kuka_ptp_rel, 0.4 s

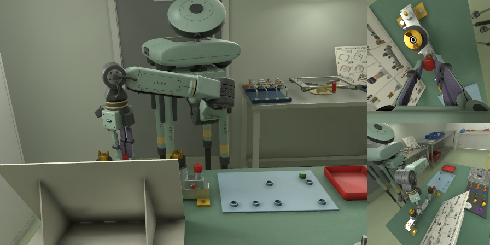R joints 3 116 79 80 66 105 47, 590 -395 1015, 0 1 -100, -71 71 0, 26. Torso joints 578. Base. Camera 1548 -450 1425, -92 24 -32, 27 96 -5

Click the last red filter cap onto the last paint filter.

PTP_REL {A1 0.07, A2 -0.45, A3 0.40, A4 0.57, A5 0.30, A6 -0.59, A7 -0.34}
GRIP(21.6)
